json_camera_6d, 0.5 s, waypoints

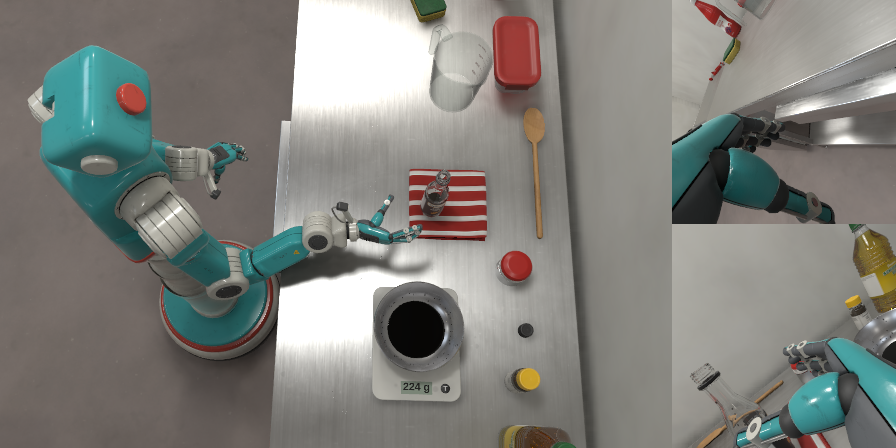R 126 -19 1158, 77 -62 18, 64 72 -28, 63, tips 10 -8 81, 14 70 82, 3 70 83, -8 70 81, -18 69 68. L -220 -115 1311, 1 30 96, -73 65 -20, 63, tips 10 8 81, 14 -69 82, 3 -70 83, -8 -70 80, -19 -69 68. Camera 2162, -1 -30 -95
{"right": {"position": [0.126, -0.019, 1.158], "rotation": [-0.046, -0.328, -0.944, 0.640, 0.715, -0.280], "gripper": 0.063, "thumb": [0.010, -0.008, 0.081], "index": [0.014, 0.070, 0.082], "middle": [0.003, 0.070, 0.083], "ring": [-0.008, 0.070, 0.081], "little": [-0.018, 0.069, 0.068]}, "left": {"position": [-0.220, -0.115, 1.311], "rotation": [0.680, 0.699, -0.221, -0.733, 0.651, -0.197], "gripper": 0.063, "thumb": [0.010, 0.008, 0.081], "index": [0.014, -0.069, 0.082], "middle": [0.003, -0.070, 0.083], "ring": [-0.008, -0.070, 0.080], "little": [-0.019, -0.069, 0.068]}}

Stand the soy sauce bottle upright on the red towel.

{"right": {"position": [0.123, -0.019, 1.154], "rotation": [-0.049, -0.327, -0.944, 0.639, 0.716, -0.281], "gripper": 0.063, "thumb": [0.010, -0.008, 0.081], "index": [0.014, 0.070, 0.082], "middle": [0.003, 0.069, 0.083], "ring": [-0.008, 0.070, 0.081], "little": [-0.018, 0.069, 0.067]}, "left": {"position": [-0.220, -0.115, 1.311], "rotation": [0.680, 0.699, -0.222, -0.733, 0.651, -0.196], "gripper": 0.063, "thumb": [0.010, 0.008, 0.081], "index": [0.014, -0.069, 0.082], "middle": [0.003, -0.070, 0.083], "ring": [-0.008, -0.070, 0.080], "little": [-0.019, -0.069, 0.068]}}
